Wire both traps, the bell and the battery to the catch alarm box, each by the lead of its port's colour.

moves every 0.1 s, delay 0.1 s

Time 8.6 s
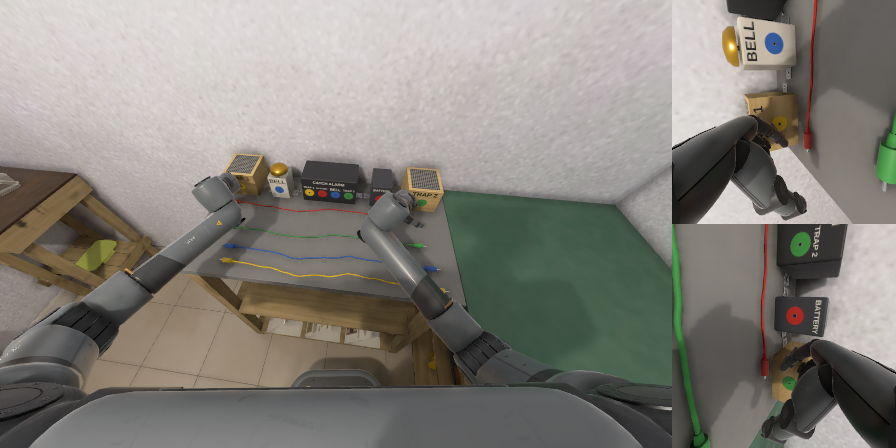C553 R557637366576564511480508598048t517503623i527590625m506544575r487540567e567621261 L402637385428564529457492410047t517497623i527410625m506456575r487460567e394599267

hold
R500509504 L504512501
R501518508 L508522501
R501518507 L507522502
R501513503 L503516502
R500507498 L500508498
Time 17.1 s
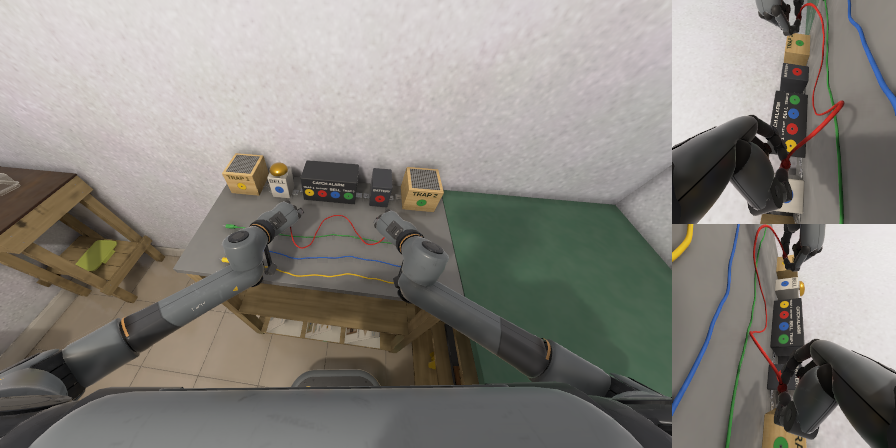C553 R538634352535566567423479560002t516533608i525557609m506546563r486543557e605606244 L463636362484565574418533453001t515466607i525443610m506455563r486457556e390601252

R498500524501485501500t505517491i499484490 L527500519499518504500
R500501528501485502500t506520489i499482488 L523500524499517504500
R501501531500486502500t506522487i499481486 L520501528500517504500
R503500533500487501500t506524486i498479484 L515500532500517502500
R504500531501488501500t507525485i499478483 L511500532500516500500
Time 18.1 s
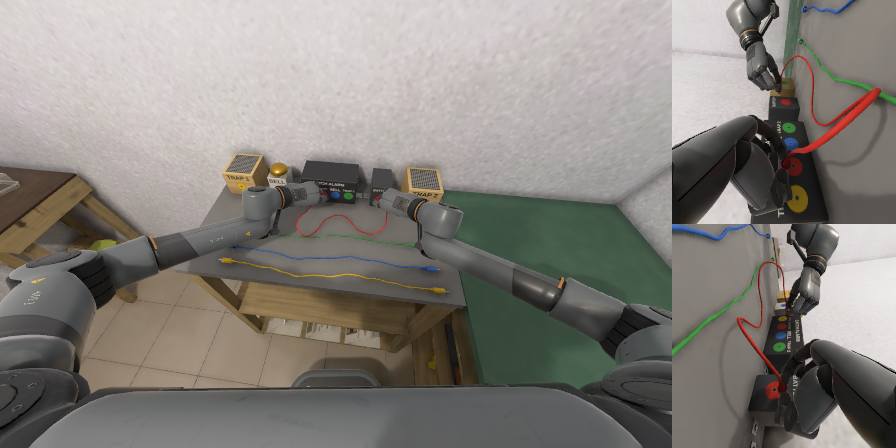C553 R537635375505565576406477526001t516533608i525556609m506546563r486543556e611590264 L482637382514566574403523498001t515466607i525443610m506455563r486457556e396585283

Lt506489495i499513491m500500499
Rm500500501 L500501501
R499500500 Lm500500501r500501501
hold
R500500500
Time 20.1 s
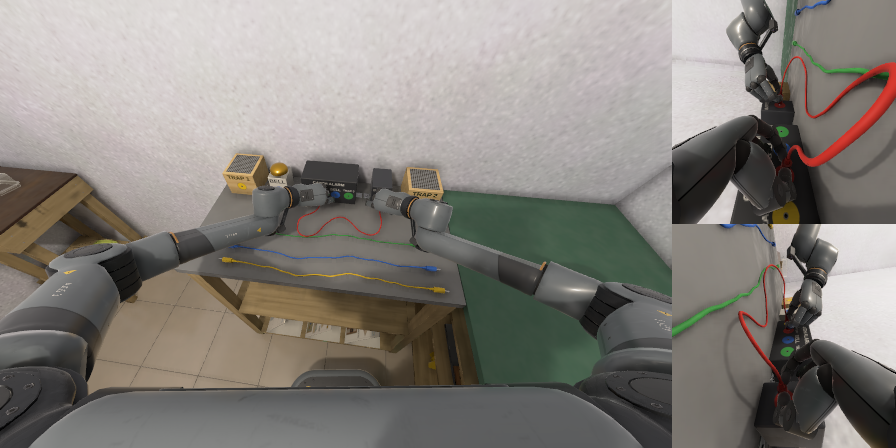C553 R532640380497567574404477518002t517533608i525556609m506546563r486543556e608589273 L487642386519566573403523505002t518468608i525444609m506455563r486457556e403587289

Rt506522487i499481485 Lt503479489i499519486
Rt506525484i498478482 Lt504476486i499522483
R501501503500499500500 L500500503499500500500t504475485i498522482
R501501504 L500500504
R501500505 L501499505
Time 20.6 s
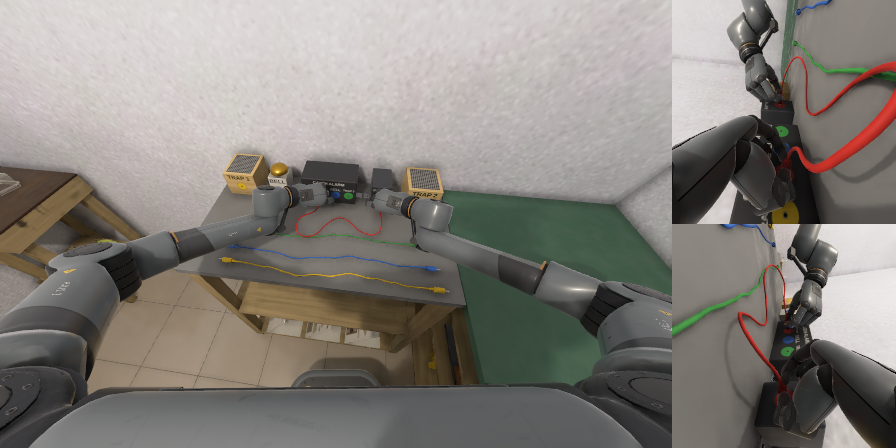C553 R533641380497567574404477517002t517533608i525556609m506546563r486543556e608589273 L487642386519566572403523504002t518468608i525444609m506455563r486457556e403587289

R501500505 L501499505
R501500506 L500500505
R502501506 L500502505
R502502506 L500503505
R501503506 L501503506
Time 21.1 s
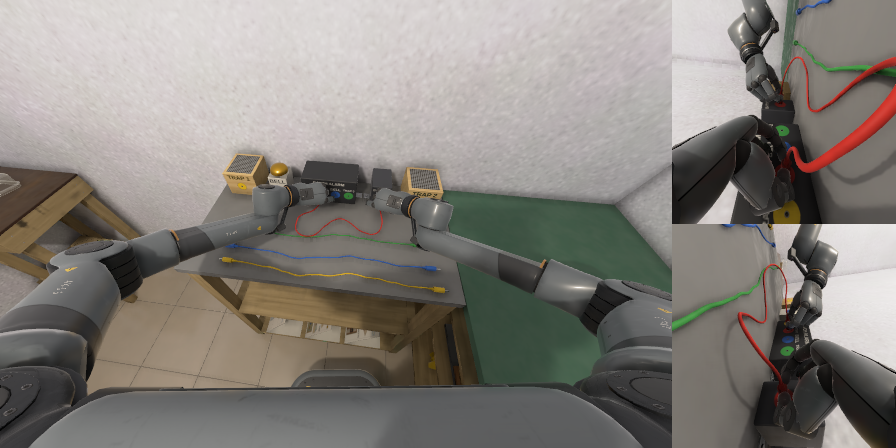C552 R533640381497567574404477517002t517533608i525556609m506546563r486543556e608589274 L487642387519566572403523504002t517467608i525444609m506455563r486457556e403586290

R500501507 L502502506
R500500508 L502500507
R501501510 L501501510
R502502510 L500502512
R502502510 L501502512
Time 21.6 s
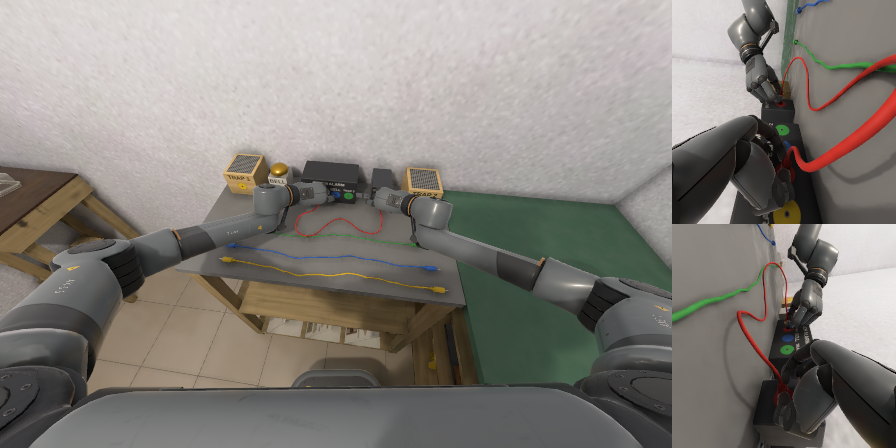C552 R533641383497567574404477517002t517533608i525556609m506546563r486543556e607589275 L487642388519566572403523504002t517467608i525444609m506455563r486457556e404586291

R502501510 L501501510
R502501511
L500501509
Rt504525485i498478484
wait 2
R501501506t502514494i499488493 L500501505t502487494i499512493
R501501502t501500500i500499500 L500500501t500501500i500501500
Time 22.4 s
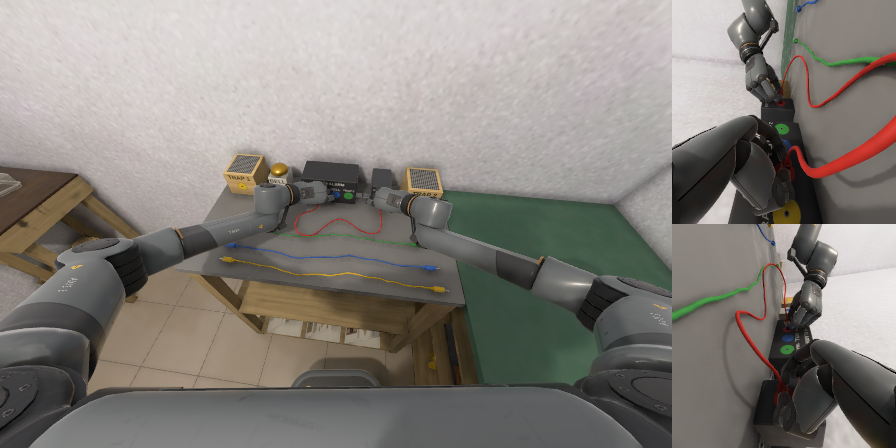C552 R533641383497567574404476517002t517533608i525556609m506546563r486543556e607588276 L487642389519566572403523505002t517468608i525444609m506455563r486457556e405586292

R500501501t500499500i500501500 L500500500i500499500
R500499501t500498500i500502500 L500499500t500502500i500498500
R501492496500502500500t500497500i500502500 L497493496500498500500t500502500i500497500
R501485491500504500500t500497500i500503500 L493485492500496500500t500503500i500497500
R503484487500510499500t500497500i500506500m500499504r500498504 L488484490499491500500i500494500m500501504r500501504
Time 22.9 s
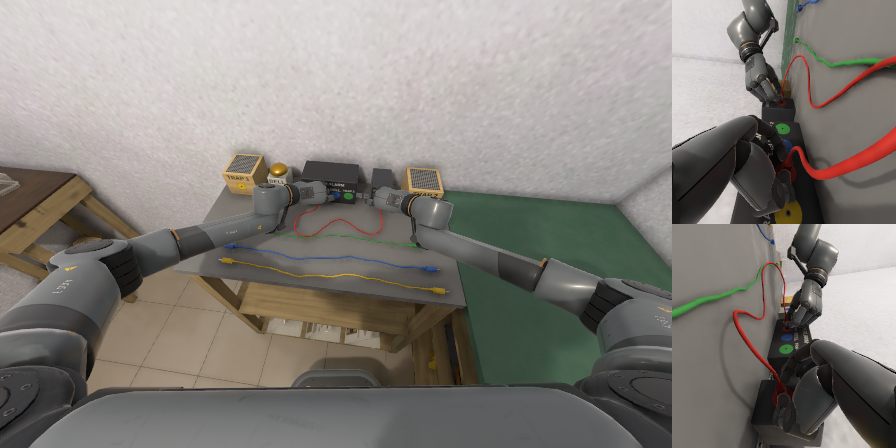C553 R533639381498567574405476518005t517530608i525558609m506546563r486543556e608588272 L487641386518566572403523503005t517470608i525442609m506455563r486457556e402586289

R504486486500515499500t500500499i500504500m500500506r500499505 L484486489499485501500t501500500i500497500m500500506r500501505
R506489485500517499500t500498500i500505500m500500506r500499505e499515482 L480488489500483501500t501502500i501495500m500500506r500501505
R508491485499518499500m500500506r500499505e498514484 L477491489500483501500m500500506r500501505
R509493485499518499500m500499505r500499505 L474493490500482501500m500500505r500501505
R510494484500518499500m500499504r500499504 L471494489500482501500m500501505r500501504e487500483
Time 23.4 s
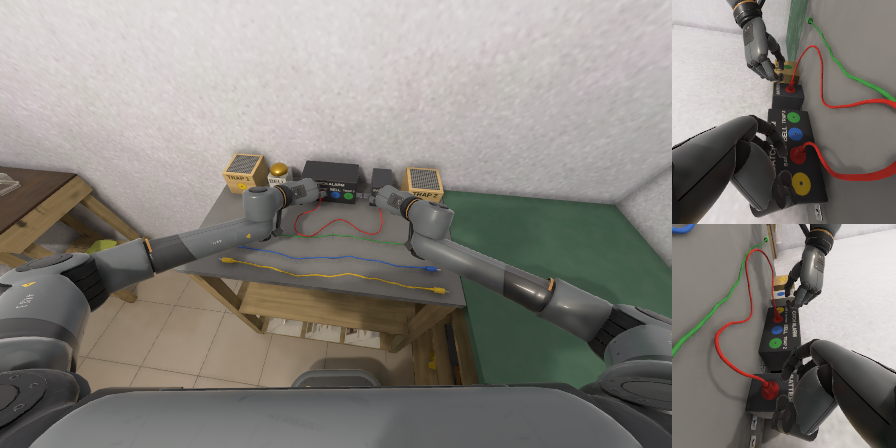C553 R537632374518568571412478543011t517527608i526565609m506545570r487542562e609594264 L477633381498567574405522478011t518472608i526435609m506455570r487459562e393585281

R511495483500518498500m500499503 L469496489500483501500
R511497482500518498500 L467498489499482501500r500500501
R512499483499518499500 L465500489499482501500
R513500483499518499500 L465500489500483501500
R513501483500517498500 L465502489500483501500
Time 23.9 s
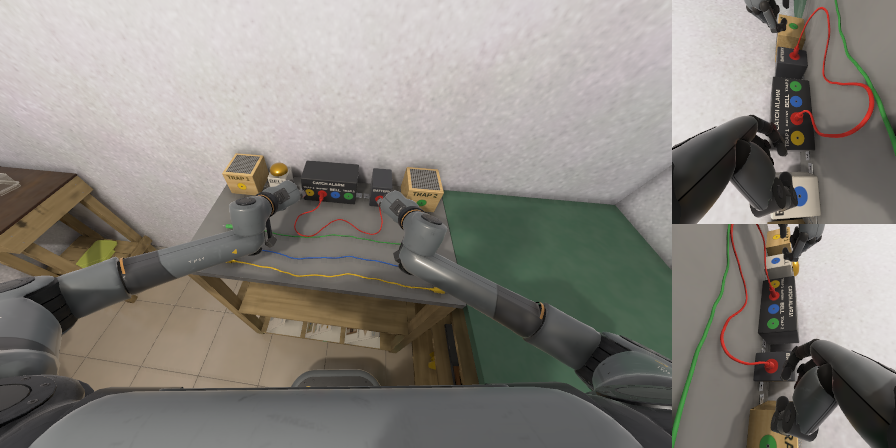C553 R544630364542568560432479570011t517527608i526566609m506544575r487541566e605602256 L458632375473568568418520447011t518473608i526434609m506456575r487460566e387585271

R513503482500517498500 L463503490500482502500
R513504483499518499500 L464504490500482502500e494499489
R513505484499518499500 L465505490499482501500
R512506485499518499500 L466506492499483501500
R512508485499518498500 L467507492500482501500
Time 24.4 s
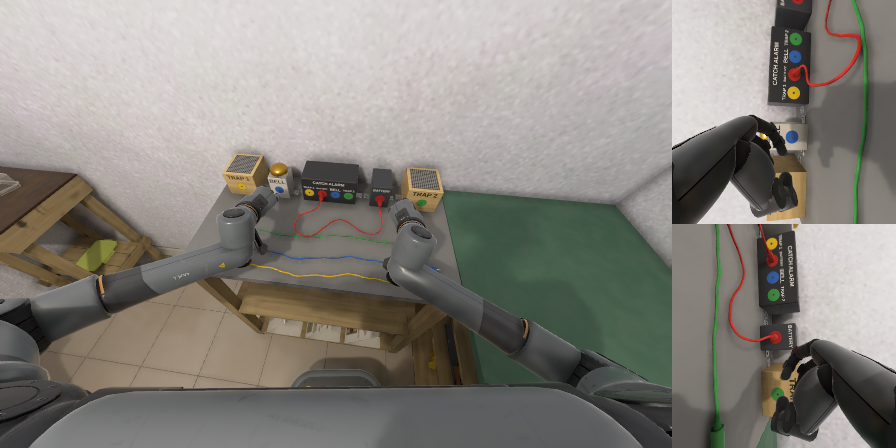C553 R552631354560568543459481589011t517527608i526566609m506544575r487541566e599609251 L438633369451567555439519423011t518473608i526434609m506456575r487460566e383585264

R511508486499518498500 L469508492500482501500
R510508488500518499500e486510502 L472509492499483501500
R509509489500518499500 L475510494499483501500
R509510491499518498500 L477511495500482502500
R507511492499518499500 L481511496500482502500
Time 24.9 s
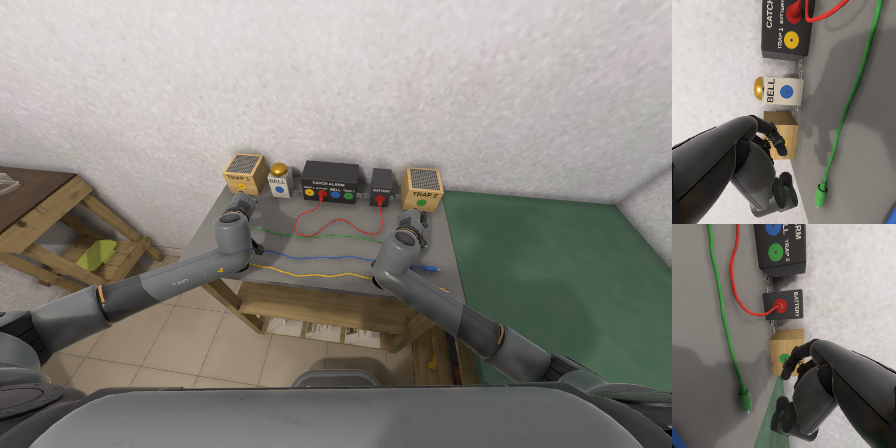C553 R559636346572567519491482598011t517527608i526566609m506544575r487541566e591615251 L420638364435567535468518407011t518473608i526434609m506456575r487460566e384589261

R505511494499517499500 L485511497499483501500e512512508
R504512495499517499500 L490512497499482501500e515513511
R502511497499516499500 L494512498500483501500
R501507499500510499500 L498507499500490501500
hold
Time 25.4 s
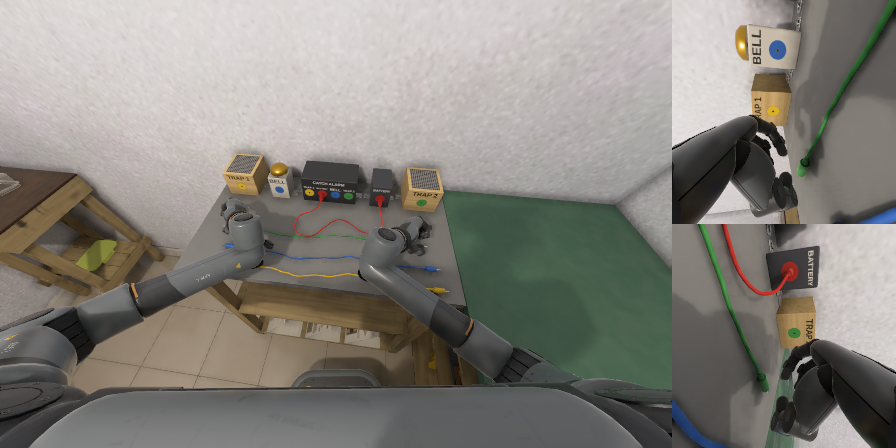C553 R562642342575566493523484596011t517527608i526566609m506544575r487541566e580620255 L412644362426566511500517401011t518473608i526434609m506456575r487460566e391596265

hold
R500499499500500500500
hold
hold
hold
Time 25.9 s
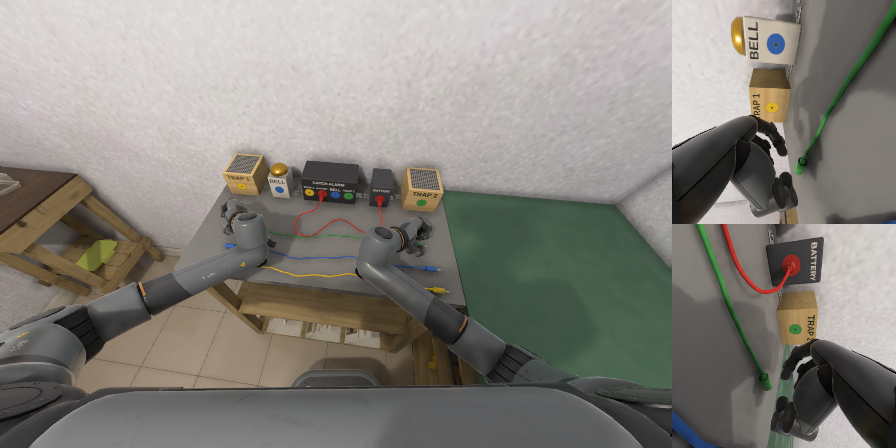C553 R562643342575566491526483595011t517527608i526566609m506544575r487541566e579620256 L412644362425565509502517401011t518473608i526434609m506456575r487460566e392597266

hold
R500499499
hold
hold
hold
R497506504500499500500 L500507500500501500500
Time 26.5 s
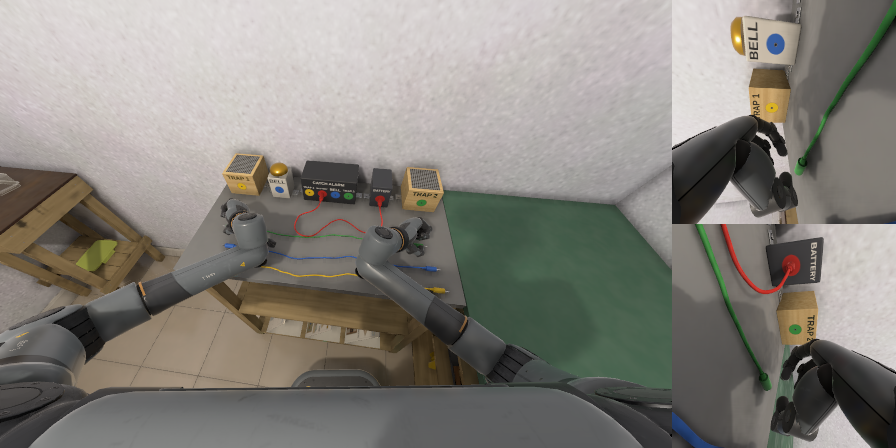C553 R562642342575566491526483595011t517527608i526566609m506544575r487541566e579620255 L412644362425565509502517401011t518473608i526434609m506456575r487460566e392597265

R495513507 L500513501
R496514506500499500500 L500514501500501500500
R499513503 L500510501
R500510500 L500507500
R500507499 L500505499
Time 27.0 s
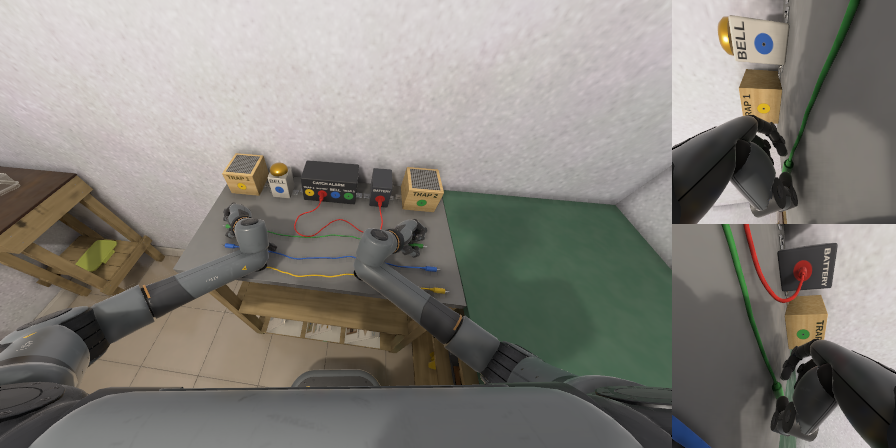C553 R560648344575565492524483596011t517527608i526566609m506544575r487541566e577620256 L412650362425565510501517401011t518473608i526434609m506456575r487460566e393599265

L500503499
R500503500
L500503500
hold
Rt500503500i500498500 Lt500497500i500503500
R500502500t500505500i499495500 L500502500t500495500i500505500
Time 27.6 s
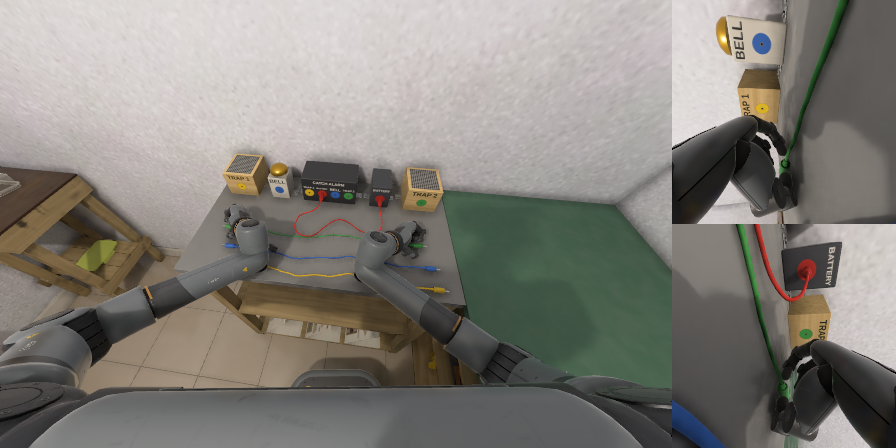C553 R560650345575566493524483595011t517527608i526566609m506544575r487541566e577620257 L412651362425565511501517401012t517473608i526434609m506456575r487460566e393599266

hold
R500501499 Li500505500
Ri499495500 Li500505500
Rt500501500i499495500 Lt500499500i500505500
Rt500502500 Lt500499500i500505500
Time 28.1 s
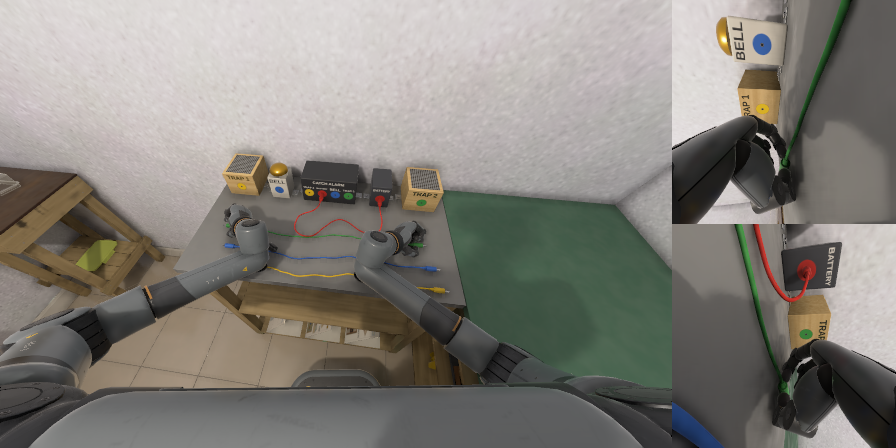C553 R560649345575566493524483595004t517532608i525561609m506544575r487541566e577620256 L412651362425565511501517401004t518468608i525439609m506456575r487460566e393599265

Rt500503500 L499502499t500497500i500505500
Rt501501499i500498499 Lt500501499i500501499
Rt501506496i499494496m500500497r500500498 Lt501496497i500504497m500500499r500500499
Rt502510494i499490494r500500497 Lt501492496i499508495m500500497r500500497
Ri499490494m500500497 Lt501489495i499511494
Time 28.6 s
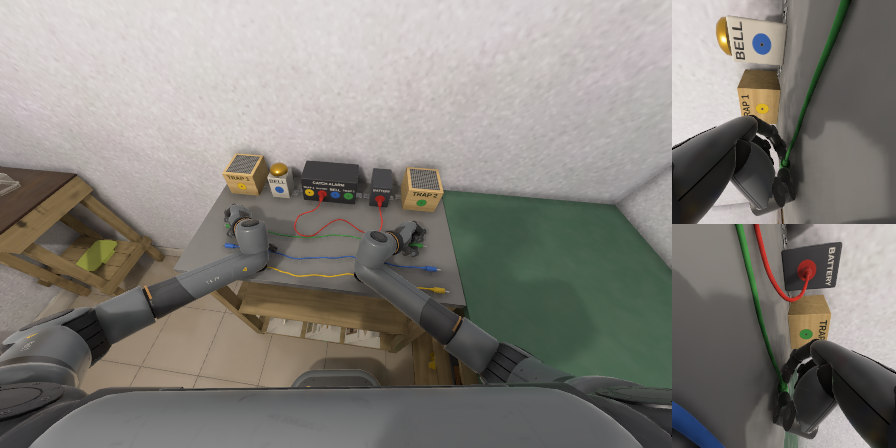C553 R560649345575566493524483595002t517533607i525558608m506544574r487541566e577620256 L412651362425565511501517401002t517468607i525442608m506456574r487460566e393599265

Rt502510496i499488494m500500497r500500497 Lm500500497r500500497
Rm500500497r500500497 Lt502489496m500500497r500500497
Rm500500497 Li499511494m500500497
Rm500500497r500500497 Lm500500497r500500497
Li499512494m500500497
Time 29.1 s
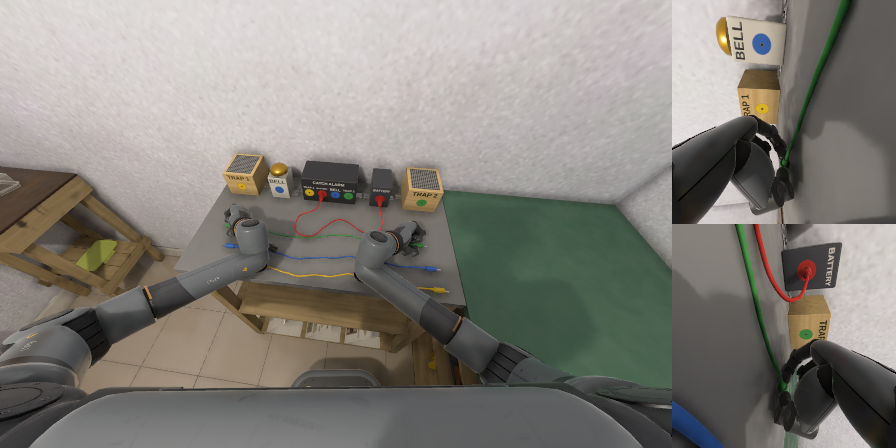C553 R560649345575566493524483595001t517534607i525558609m506544569r487541561e577620256 L412651362425565511501517401001t517466607i525442608m506456570r487459561e393599265

Rm500500497r500501497 Lm500500497r500499497
hold
R500500499t503513494i499486492m500501498 L500501500t503487494i499514492m500500497r500499498
R500493499500497500500t504520489i498480486r500501499 L502494500500503500500t504480489i498520486m500499498r500499499
R501484499501494500500m500501498 L506486500500507499500t505478487i498522484r500499499
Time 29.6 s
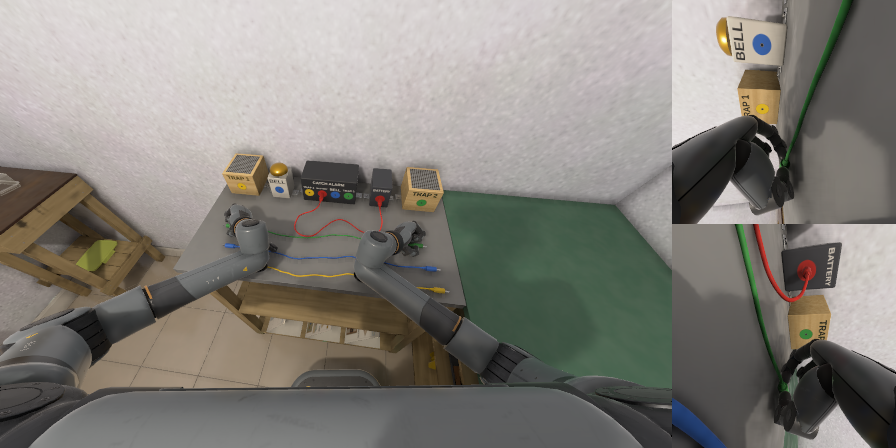C553 R560649344575566493524483596001t517534607i525557609m506544565r487542558e577620256 L413650362425566511500517401001t516466607i525442609m506456565r487458558e393599265

R501479500503489500500t504517492i499483489m500501498r500501498 L513480500500512499500t505478488i498522484m500499499r500499499
R502480501504485501500t504513495i499486492m500501498r500501498e528491489 L520481500500516500500t506482491i499518487m500499498r500499498e486485496
R504484502505483501500t504511496i499488493r500501499 L527484501501518500500t505487494i499515490e489487498
R504487504507483501500t504512495i499487492 L533486502501518499500t505488495i499513491e494491500
R504490505507483502500t503511495i499488492 L539489502500518499500t505489495i499512492e498495503
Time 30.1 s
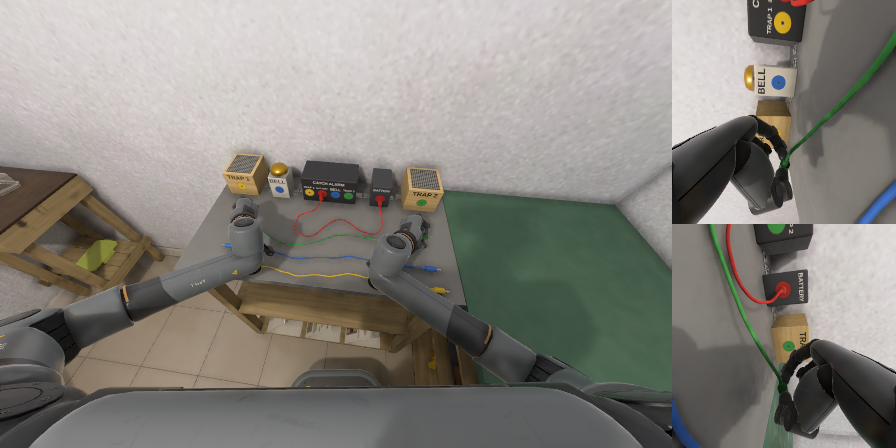C553 R561639346573566517499476597001t516534608i525557610m506546562r486543555e588617251 L423641363432566531474518405001t515466607i525443610m506454562r486457555e388593263

R504491506507483502500t503511495m500499501 L543490503500518499500m500501501r500500501e501498506
R505493507507483503500t503512494i499487491 L546492503501518499500e504500508
R506495507506483503500i499487492 L547494503501518499500t504488494i499514491e506501510
R506496508505482503500t504513493i499486490 L548495503500518499500t503489495i499512492e509503512
R506497509503481502500t505516492i499484488r500500501 L549496504500517499500e511504513
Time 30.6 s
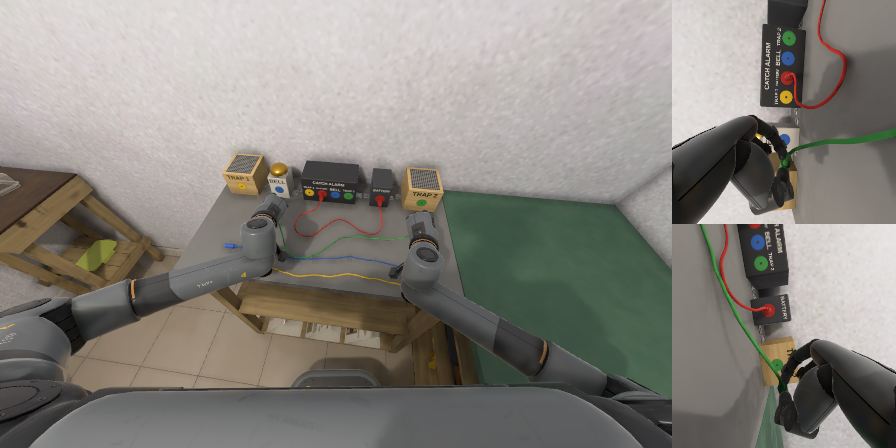C553 R563635350562565544473465590001t516534607i525557610m506545563r486543556e604606243 L446637365445566551446519418001t516466607i525443610m506455563r486457556e389592267

R506497510502481501500t505518491i499482487 L548498504501516499500e512504514
R506498511500482501500t505520489i499480485 L548498505501516498500t504489495e513503515
R507499511499482500500t505523487i498478483 L548499505500517499500t504486494i499515490e514503516
R506499512498482498500i498477482 L548500505500517499500t505484492i499517488e515502517
R506499512497482497500t506521488i499479484 L547501505500518499500t505481490i499519486e515501517
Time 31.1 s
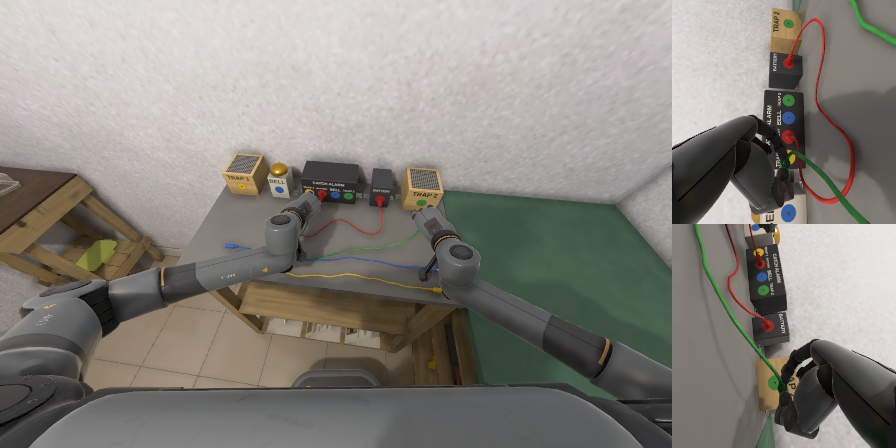C553 R565634356542565563444463574001t516534608i525557610m506545563r486543556e616592240 L473635368464566566424520439001t516466607i525443610m506455563r486457556e396594275

R505499512497482496500t507523486i498477481 L544501506501518499500t505479489i498520485e515499516
R504500512498482495500t507521488i499479483 L541501507501518498500t506477487i499522483
R504500512498482495500t506519490i498481485 L537501508500519498500t506476486i498523481
R504500512498482496500t507521488i499479483 L531501508500519499500
R504500513499482497500t507523486i498477481 L525502508501518499500
